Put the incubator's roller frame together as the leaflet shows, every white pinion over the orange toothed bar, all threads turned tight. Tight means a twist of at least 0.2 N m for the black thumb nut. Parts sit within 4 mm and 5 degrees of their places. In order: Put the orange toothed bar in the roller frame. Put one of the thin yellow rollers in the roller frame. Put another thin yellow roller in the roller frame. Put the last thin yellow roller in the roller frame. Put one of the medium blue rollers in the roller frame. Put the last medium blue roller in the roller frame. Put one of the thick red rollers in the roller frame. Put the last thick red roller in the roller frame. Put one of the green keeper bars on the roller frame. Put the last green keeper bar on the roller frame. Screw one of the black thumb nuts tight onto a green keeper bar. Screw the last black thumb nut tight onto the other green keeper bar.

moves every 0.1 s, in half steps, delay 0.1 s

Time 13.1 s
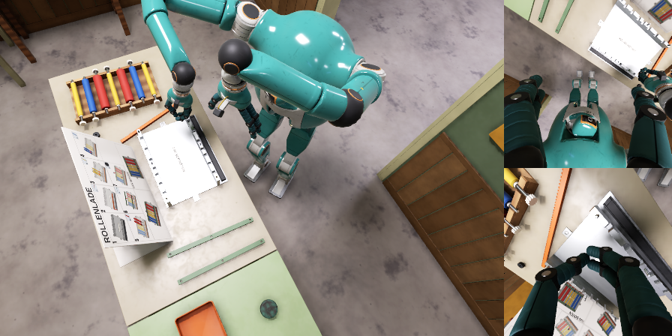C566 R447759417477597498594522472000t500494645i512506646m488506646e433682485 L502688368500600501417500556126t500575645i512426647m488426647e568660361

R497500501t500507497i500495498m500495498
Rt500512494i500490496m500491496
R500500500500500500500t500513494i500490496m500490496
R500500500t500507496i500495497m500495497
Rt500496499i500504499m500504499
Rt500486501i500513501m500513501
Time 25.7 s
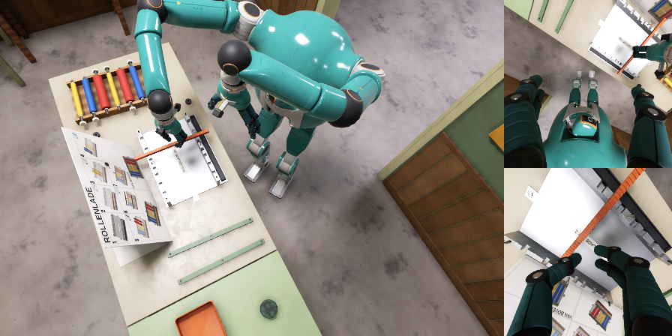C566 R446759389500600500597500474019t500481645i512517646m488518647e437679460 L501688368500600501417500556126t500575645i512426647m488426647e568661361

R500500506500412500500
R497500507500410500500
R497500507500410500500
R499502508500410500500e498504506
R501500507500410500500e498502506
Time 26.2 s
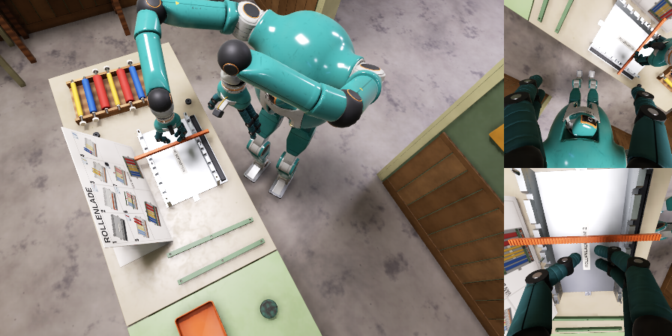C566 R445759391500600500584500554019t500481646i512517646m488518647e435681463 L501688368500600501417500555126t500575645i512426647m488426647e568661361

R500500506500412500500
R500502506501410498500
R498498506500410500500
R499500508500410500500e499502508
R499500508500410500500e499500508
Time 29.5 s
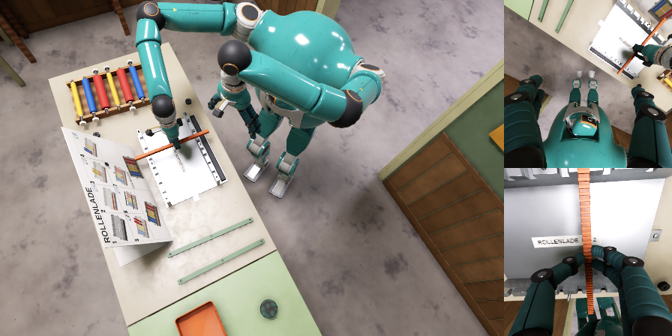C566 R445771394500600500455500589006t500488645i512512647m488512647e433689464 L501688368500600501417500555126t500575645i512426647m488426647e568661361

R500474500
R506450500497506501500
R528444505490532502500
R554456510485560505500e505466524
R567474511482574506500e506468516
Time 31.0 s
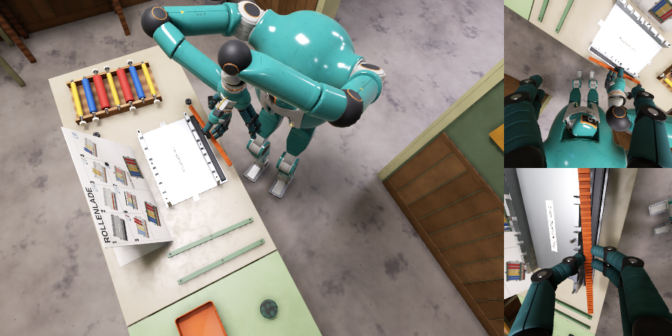C566 R482764398468593482579536549006t500488645i512512647m488511647e442681446 L502688368500600501417500555126t500575645i512426647m488426647e568661361

R483550493
R489534495498502499500e497518497
R494516498
hold
R500500500
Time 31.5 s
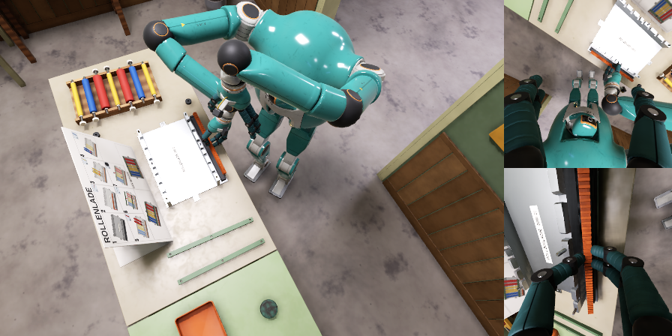C566 R480775396467593483583537542006t500488645i512512647m488511647e442688442 L501688368500600501417500555126t500575645i512426647m488426647e568661361

hold
R500502500
R498506499
R496510498
R496510498501500498500
R496510498
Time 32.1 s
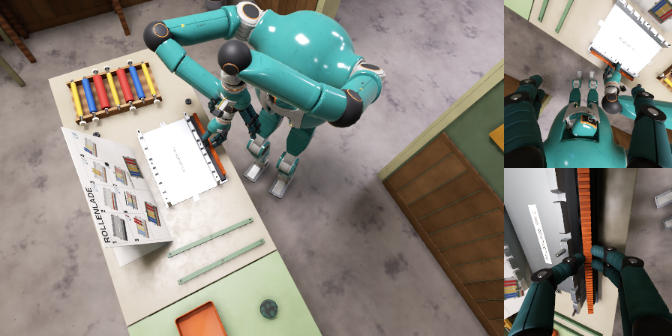C566 R479776396467593483583537542006t500488645i512512647m488511647e441689442 L501688368500600501417500555126t500575645i512426647m488426647e568661361

R496510498
R497510497
R497510497
R496508498
hold
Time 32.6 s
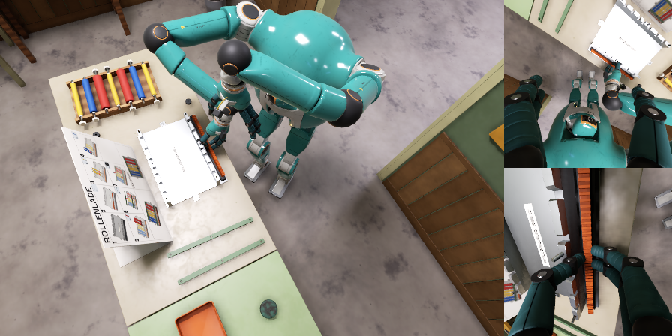C566 R478779395468593483583537542006t500488645i512512647m488511647e441691442 L501688368500600501417500555126t500575645i512426647m488426647e568661361

hold
hold
Rt500493500i500499500m500499500
Rt500495499i500499500m500499500
Rt500495498i500499500m500499500
Rt500495499m500500499
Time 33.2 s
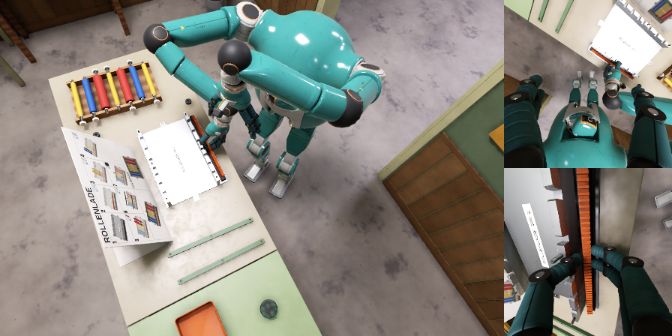C566 R478779395468593483583536542010t500485645i512512647m488511647e441691442 L501688368500600501417500555126t500575645i512426647m488426647e568661361

Rt500494500i500500499
Rt500494502
R498500499t500494504m500500501
Rt500499503i500500501m500500501
Rt500501503i500500501
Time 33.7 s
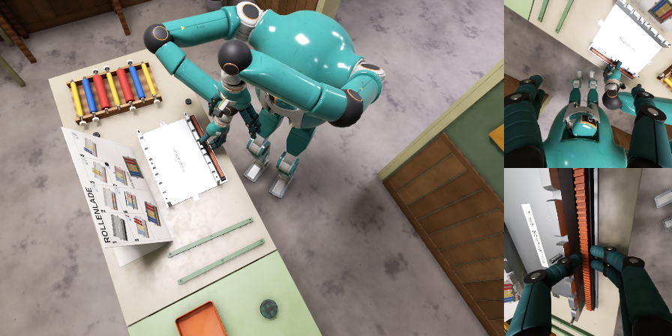C566 R478779396468593483583536542012t500482644i512512646m488512646e441691442 L502688368500600501417500555126t500575645i512426647m488426647e568661361

hold
Rt500501502
Rt500499501
R500498500t500498499i500504500m500504500
R509476504t500492499i500509500m500509500
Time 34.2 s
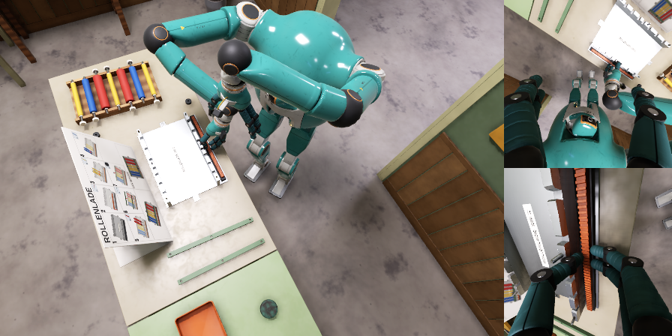C566 R478779395467593483583537542009t500485647i512512647m488511647e441691442 L502688368500600501417500555126t500575645i512426647m488426647e568661361

R516448509503500499500t500491499
R516420524505500493500t500495500e498442530
R506408542509504484500t500499500
R469432563516508468500t500501500
R429466581522510457500
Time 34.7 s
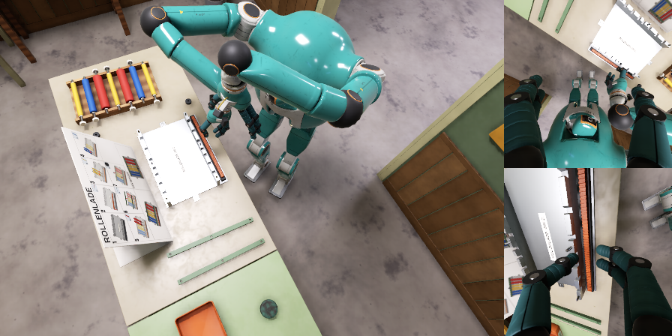C566 R480762402475596488586528542025t500478646i512520647m488520647e440681449 L502688368500600501417500555126t500575645i512426647m488426647e568661361

R410492590518508462500
R408498591511504474500
R408500591505502487500
R410500590
R409500592503500499500
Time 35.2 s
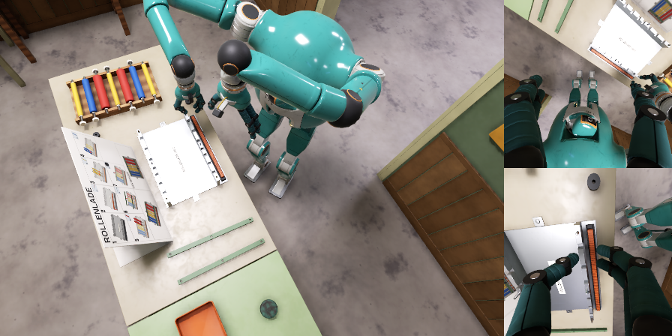C566 R456760427499600499592501539025t500478646i512521647m488520647e433682492 L501688368500600501417500555126t500575645i512426647m488426647e568661361

R408500590
R408500591
R408500591
R410500590499500502500
R408502591e540502560
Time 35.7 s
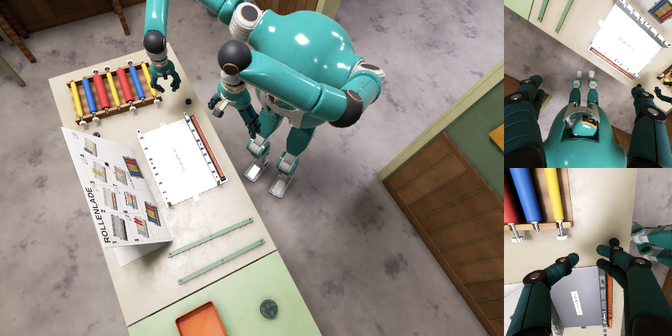C566 R432759451500600500592500539025t500478646i512521647m488520647e443683521 L501688368500600501417500555126t500575645i512426647m488426647e568661361

R408502590e532508548
R412504585
R429520570
R448540552
R471544527
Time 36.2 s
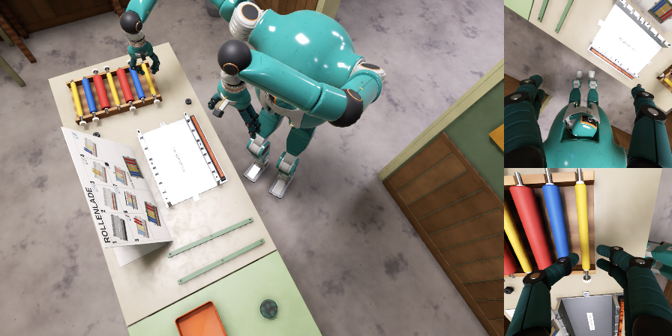C566 R410763474499600500592500539025t500478646i512521647m488520647e451683533 L501688368500600501417500555126t500575645i512426647m488426647e568660361

R490538509
R500522500
hold
hold
hold
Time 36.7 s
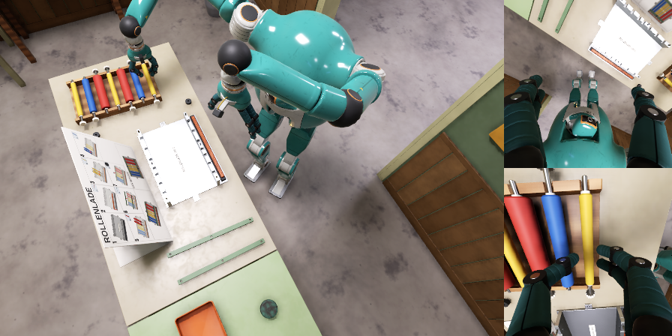C566 R408769476499600500592501539025t500478646i512521647m488520647e450683531 L501688368500600501417500555126t500575645i512426647m488426647e568660361

R498522499
R498540499
R500544500
R500534500
R500520500
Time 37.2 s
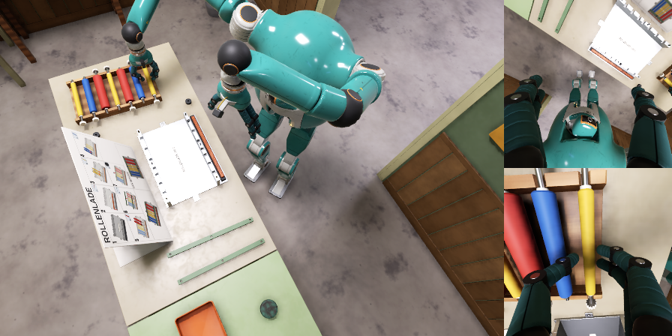C566 R407777476499600501592501539025t500478646i512521647m488520647e448683529 L501688368500600501417500555126t500575645i512426647m488426647e568660361

R502506501
hold
hold
Rt500505500i500495500m500495500
Ri500494500m500494500
Rt500505500i500494500m500494500
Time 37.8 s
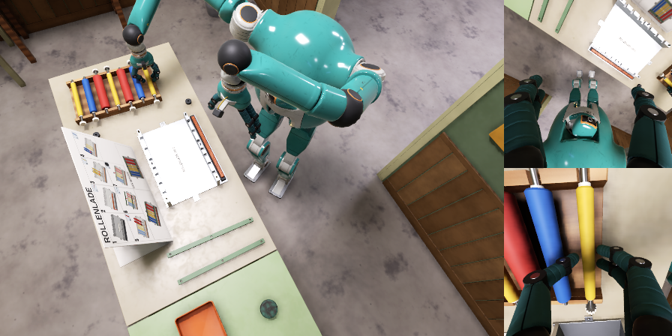C566 R408778476499600500592501539023t500479646i512520647m488520647e448684528 L501688368500600501417500555126t500575645i512426647m488426647e568660361

Rt500505500i500494500m500494500
Rt500505498i500496498m500496498
Rt500513495i500490496m500490496
Rt500520490i500484493m500485493
Rt500521490i500484493m500484493
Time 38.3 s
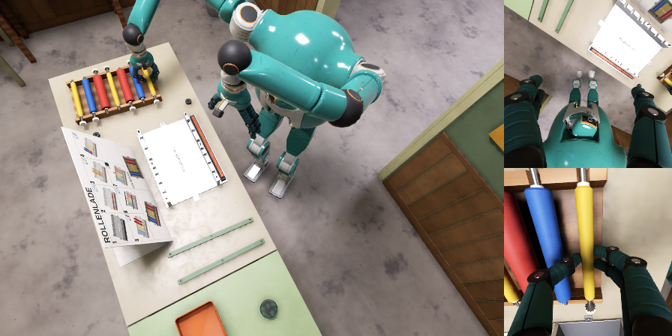C566 R408778476499600500592501539014t500483645i512515647m488515647e448684528 L501688368500600501417500555126t500575645i512426647m488426647e568660361

Rt500522490i500483493m500483493
Rt500521490
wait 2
R500472500
R502442494
R510418476500490500500
R522412453501478498500e501504503
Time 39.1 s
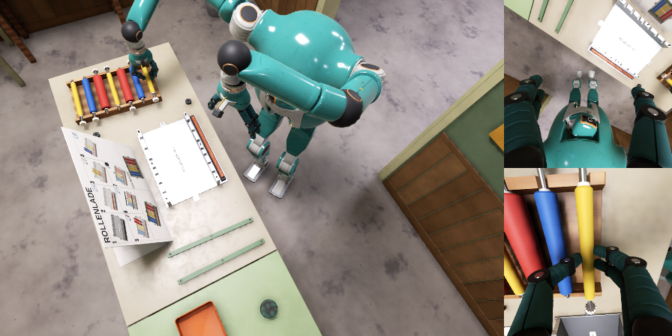C566 R408772475499600500592501539013t500484645i512515647m488515647e449683530 L501688368500600501417500555126t500575645i512426647m488426647e568660361

R536440420501462498500
R545476393500450500500
R551496378500444500500
R554500377500444500500
R554500377500444500500
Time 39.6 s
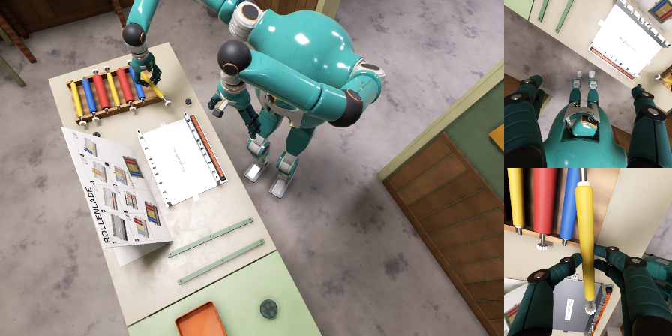C566 R417759453499600500572501569013t500484645i512515647m488515647e443683521 L501688368500600501417500555126t500575645i512426647m488426647e568661361

R553500379500444500500
R553500379500444500500
R553500379498444499500e478496382
R553500379498444499500
R551498378498444499500
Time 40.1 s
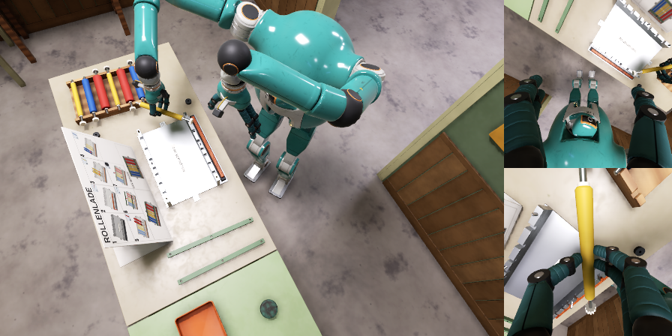C566 R432760419499600500528500596013t500484645i512515647m488515647e433683492 L501688368500600501417500555126t500575645i512426647m488426647e568661361

R553500379500444500500
R554500377500444500500
R551500378498446499500
R549504384498448499500e532512388
R540524410498458499500
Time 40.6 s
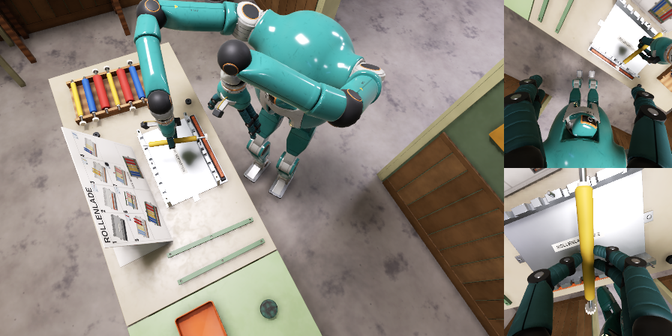C566 R446760386500600500476500597013t500484645i512515647m488515647e435686459 L501688368500600501417500555126t500575645i512426647m488426647e568660361

R527544442497472501500
R512552472
R501544492500496500500
R497526501500500500500
hold
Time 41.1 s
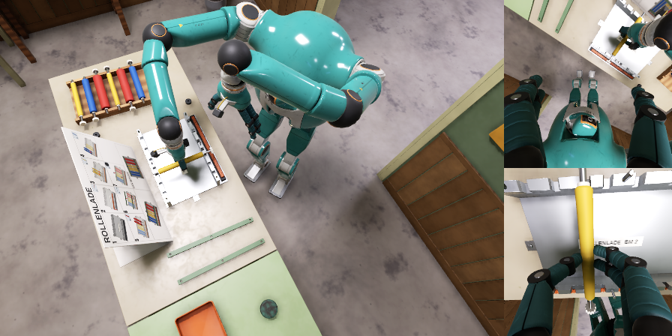C566 R452770372500600500455500589013t500484645i512515647m488515647e440692444 L501688368500600501417500556126t500575645i512426647m488426647e568661361

hold
hold
hold
R500506500
R499510502
R499512502
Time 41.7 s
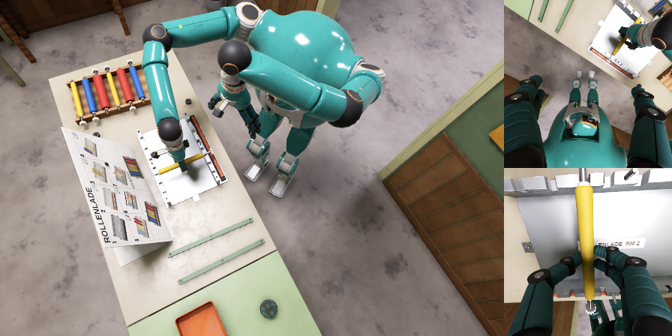C566 R452771372500600500455500589013t500484645i512515647m488515647e440693444 L501688368500600501417500555126t500575645i512426647m488426647e568661361

R499510502
R500510500
R500512500
R500512500
R500510500
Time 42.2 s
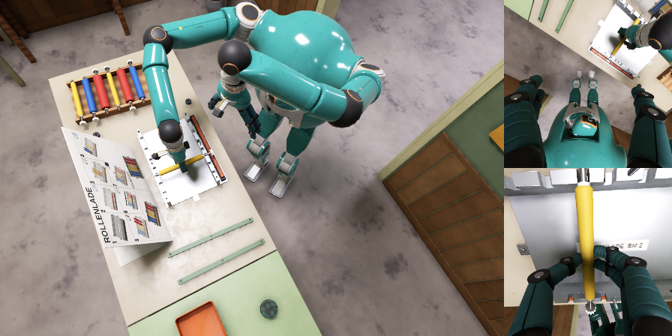C566 R452774373500600500455500589013t500484645i512515647m488515647e440694444 L501688368500600501417500555126t500575645i512426647m488426647e568661361

R500506500
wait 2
Rt500519491i500485494m500485494
Rt500509497i500493498m500493498
R500500500t500499500i500501500m500501500
Rt500498500i500502500m500502500
Rt500497500i500503500m500503500
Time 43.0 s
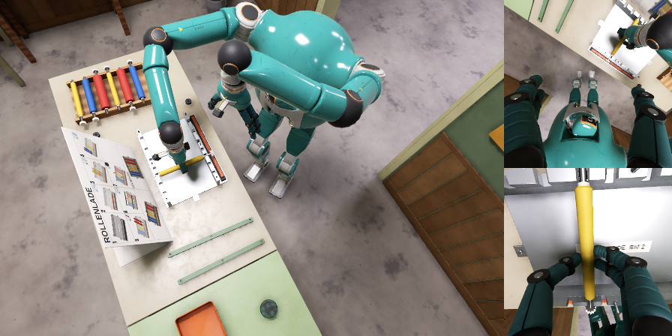C566 R452776373500600500455500589016t500482646i512516647m488516647e440695443 L501688368500600501417500555126t500575645i512426647m488426647e568661361

hold
Ri500502500m500502500
Ri500502500m500502500
hold
hold
R500472500i500500499m500500499
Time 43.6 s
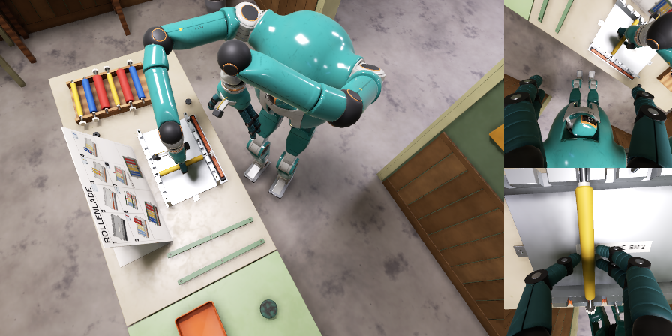C566 R452776373500600500455500589022t500480646i512519647m488519647e440695443 L501688368500600501417500555126t500575645i512426647m488426647e568661361

R496442505500502500500
R477424525500514500500
R455428551503526499500
R432452575503540497500e476468577
R416484593503550497500e476478589
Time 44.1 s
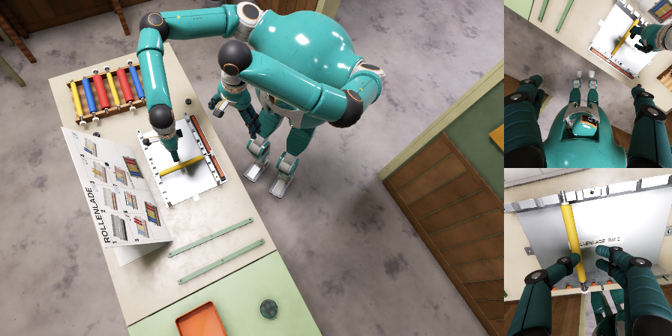C566 R446760380500600500467500595022t500480646i512519646m488519646e437688451 L502688368500600501417500555126t500575645i512426647m488426647e568661361

R409500598505554498500e477492592
R407502598505554498500e483498588
R408502600504554500500
R407498598504552500500
R408502600505552498500
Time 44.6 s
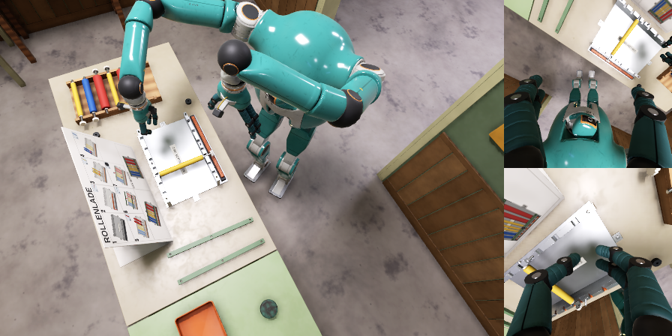C566 R421759406502600503517497599022t500480646i512519646m488519646e432685475 L501688368500600501417500556126t500575645i512426647m488426647e568660361

R407500598504554500500
R407500598504554500500
R407500598504554500500
R409500598504552500500
R408500600504552500500e503502525
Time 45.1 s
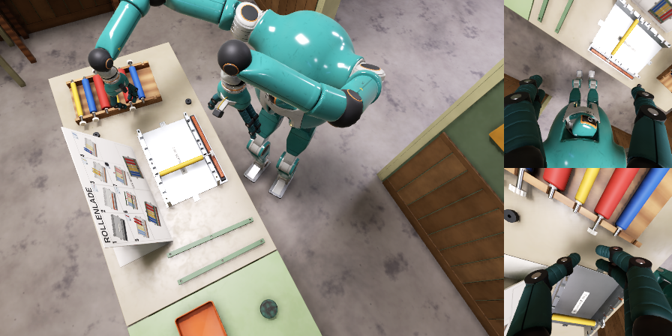C566 R396760433506600504562493578022t500480646i512519646m488519646e432686492 L501688368500600501417500555126t500575645i512426647m488426647e568661361

R407500598504554500500e501502509
R409504592503552499500
R426520579503544499500
R447536565504532500500
R473542534504518502500
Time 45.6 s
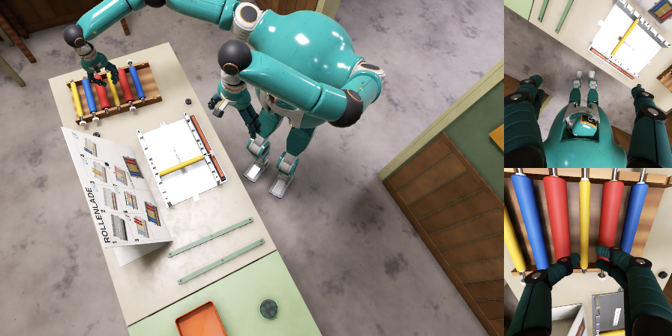C566 R374762458510599504590490543022t500480646i512519646m488519646e432690494 L501688368500600501417500555126t500575645i512426647m488426647e568661361

R493540512
R502526501
hold
hold
hold
R500520500
